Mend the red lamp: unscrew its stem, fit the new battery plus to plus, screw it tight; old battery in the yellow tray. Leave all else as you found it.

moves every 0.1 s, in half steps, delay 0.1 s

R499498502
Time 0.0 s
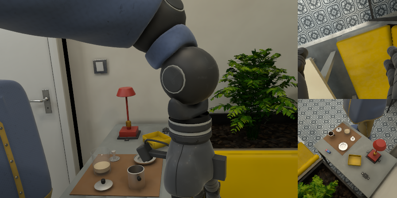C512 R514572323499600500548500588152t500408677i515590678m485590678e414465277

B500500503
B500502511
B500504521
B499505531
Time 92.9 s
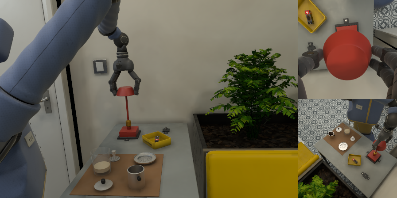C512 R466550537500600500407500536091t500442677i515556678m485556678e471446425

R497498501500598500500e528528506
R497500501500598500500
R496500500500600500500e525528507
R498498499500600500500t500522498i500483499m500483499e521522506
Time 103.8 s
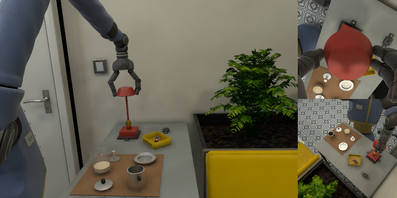C512 R466550537500600500597500524092t500443677i515558678m485558678e428423428

R497498501500594500500t500526496i500478498
R496498500500604500500
R498498499500606500500
R498498499500606500500
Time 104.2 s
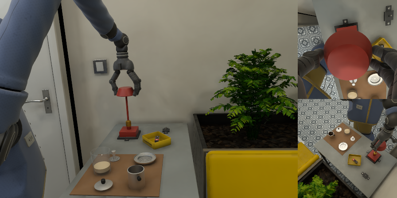C512 R466550537500600500591500458091t500443677i515557678m485557678e439427425

R497498501499604502500
R497498501499604502500
R497500501500604500500
R496500500500604500500t500525498i500480499m500478499
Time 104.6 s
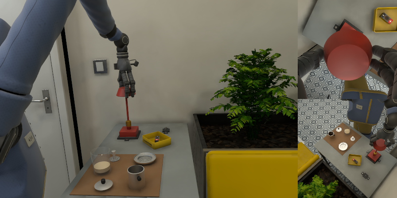C512 R466550537500600500542500409091t500443676i515557678m485557678e450432424

R496498500500604500500e547528500
R497498501502602501500
R496500500502600501500t500527497e542528503
R497500501500600500500
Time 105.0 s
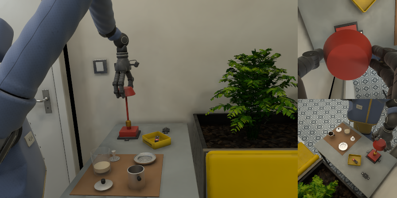C512 R466550536500600500456500410091t500442677i515556678m485557678e461438423

R495498502500600500500
R497500501500600500500
R497500501500598500500e535530504
R497498501500598500500
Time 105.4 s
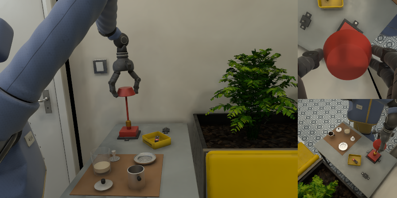C512 R466550537500600500410500457091t500442677i515556678m485556678e469445424

R496498500500600500500e530528507
R497498501500600500500
R497498501500598500500
R497498501500598500500e526526505
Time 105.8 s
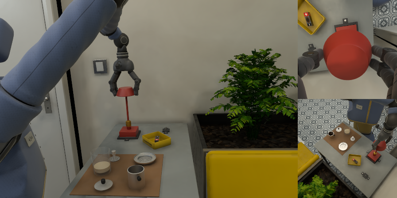C512 R466550537500600500409500540091t500442677i515556678m485556678e476451425

R497498501500598500500
R497498501500598500500
R497498501502596501500e521526506
R497498501502592501500t500514500i500490500m500489500e502504501
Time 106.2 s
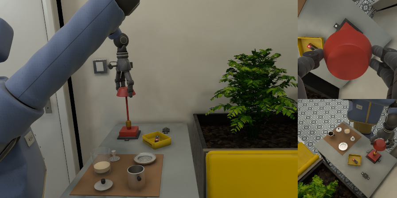C512 R466550537500600500452500588091t500443677i515556678m485557678e481456427

R496498500500588500500t500501500i500500501m500501500
R496500500500566500500t500498500i500501500m500501500
R499500502502530501500t500497500i500502500m500502500
R497500501500488500500t500496500i500503500m500503500
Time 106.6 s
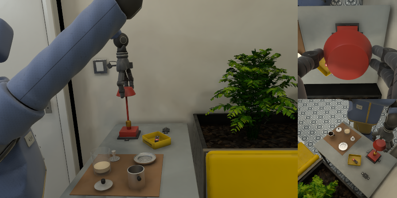C512 R466550537500600500522500598094t500441677i515558679m485558678e483458427

R496500500498450499500t500492500i500508500m500508500
R496498500500424500500i500508500m500506500e484482496
R497498501500410500500t500496500i500505500
R497496501501404498500
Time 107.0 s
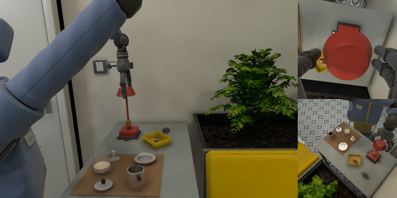C512 R466550537500600500492500600108t500434677i515565679m485564678e481457427

R497498501501404498500e478476496
R497498501498402499500i500499500
R497498501498402499500
R497500501500404500500e476476495
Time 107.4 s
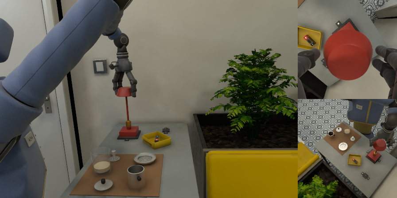C512 R466550536500600500427500568110t500433677i515566679m485565678e476451426

R497498501501402498500
R496496500501398498500
R496498500500398500500e469474497
R497498501500400500500
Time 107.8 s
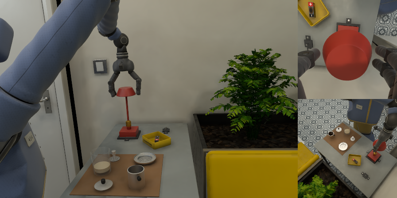C512 R466550536500600500400500499109t500433677i515566679m485565678e470445424

R497498501501400498500
R497498501501398498500e462474499
R497498501498398499500
R495498502500398500500
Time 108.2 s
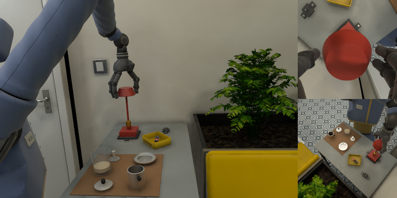C512 R466551536500600500429500430109t500433677i515566679m485565678e462439424

R497498503501398498500e462476499
R498498499501398498500
R496496500500400500500e456476503
R497498501500400500500
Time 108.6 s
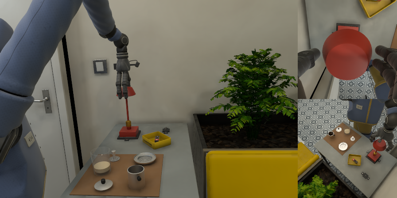C512 R466551536500600500499500400109t500433677i515566679m485565678e452433424

R497498501501400498500
R497498501501398498500
R497498501500398500500
R497498501500402500500
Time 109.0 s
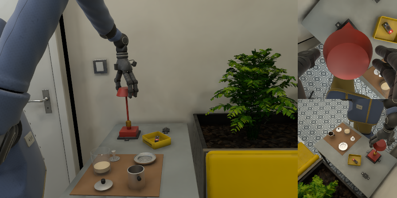C512 R466551536500600500569500428109t500433677i515566679m485565678e442428425

R497498501500410500500e499500502
R497498501501428498500t500506500i500496500m500495500e536514496
R500500500500460500500t500512500i500489500m500489500e540516496
R498498499500488500500m500489500e524510498
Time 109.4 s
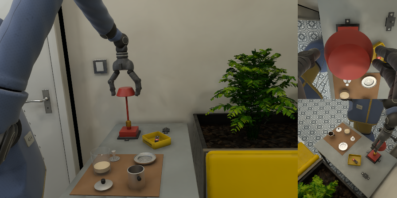C512 R466550537500600500599500486108t500434677i515565679m485564678e440427425

Rt500504500i500491500m500496500
Rt500502500i500497500m500497500
Rt500512500i500490500m500489500
Rt500523499i500483499m500481499
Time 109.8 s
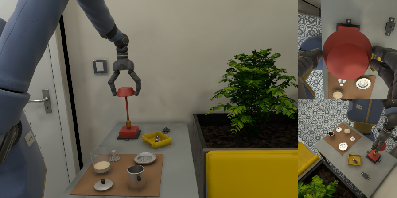C512 R466550536500600500600500492096t500439677i515558678m485558678e443428424

R497498501500510500500t500523499i500481499m500480499
R497498501500542500500t500526497i500478498m500477498
R497500501500574500500i500478498m500477498
R497500501500594500500t500526497
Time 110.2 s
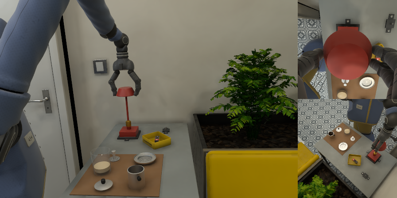C512 R466550536500600500598500478093t500442677i515557678m485557678e445429424

R497498501500602500500i500478498
R497500501500604500500
R497498501500604500500
R497498501499602502500
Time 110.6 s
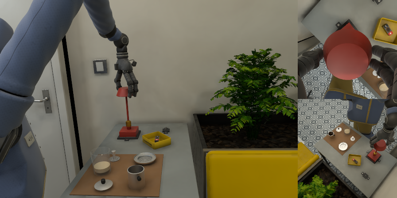C512 R466550537500600500556500417092t500442677i515557678m485556678e455435423

R497500501499602502500e541530504
R497498501500602500500
R496498499500600500500
R498500499500598500500
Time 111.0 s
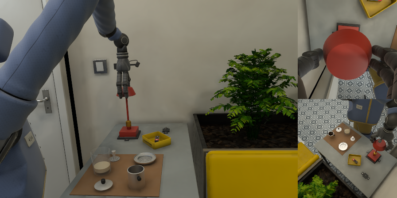C512 R466550537500600500491500400092t500441677i515557678m485556678e464441424

R497498501500600500500e534528506
R497498501500600500500
R497500501500598500500
R497500501502598501500e530530505
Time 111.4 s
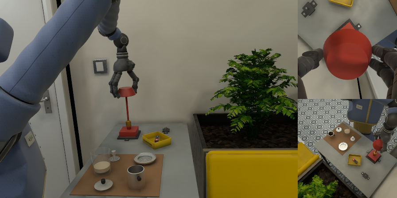C512 R466550537500600500419500442092t500441677i515557678m485556678e472447425

R497498501502600501500
R498498499500600500500
R497500501500598500500e524526511
R497498501500598500500
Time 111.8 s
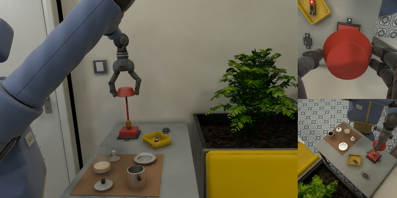C512 R466550536500600500400500504092t500442677i515557678m485556678e479454426

R497498501500594500500
R497498501500590500500e509512505
R496498500500586500500e478476496
R496498500500584500500e453450489
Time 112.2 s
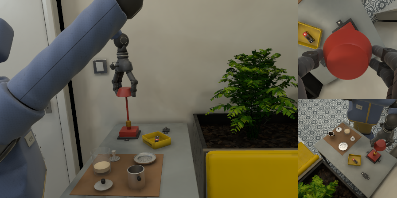C512 R466550537500600500435500576092t500442677i515557678m485556678e482457427

R496498500502574501500e451450488
R496498500502554501500e471470491
R498500499502534501500
Rt500523498i500483499
